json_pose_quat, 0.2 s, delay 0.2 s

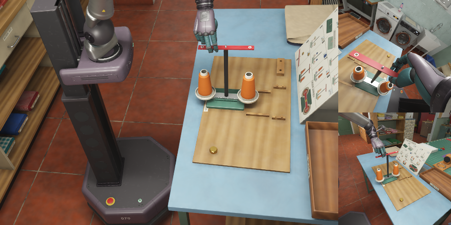R 490 -89 283, 15 -5 -99, -16 -99 3, 17, tips 15 30 125, 24 62 126, 6 62 125, -10 43 56, -22 42 51. Base. Camera 465 -1248 1186, -10 68 -73, 99 3 -11
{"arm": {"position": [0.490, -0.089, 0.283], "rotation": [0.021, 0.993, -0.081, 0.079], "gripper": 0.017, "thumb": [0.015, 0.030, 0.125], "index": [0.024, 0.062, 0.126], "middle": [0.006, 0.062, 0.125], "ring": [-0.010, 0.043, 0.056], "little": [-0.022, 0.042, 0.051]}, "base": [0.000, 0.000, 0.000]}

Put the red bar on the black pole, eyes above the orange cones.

{"arm": {"gripper": 0.036, "thumb": [0.015, 0.021, 0.125], "index": [0.024, 0.072, 0.126], "middle": [0.006, 0.072, 0.125], "ring": [-0.010, 0.042, 0.060], "little": [-0.022, 0.041, 0.054]}}
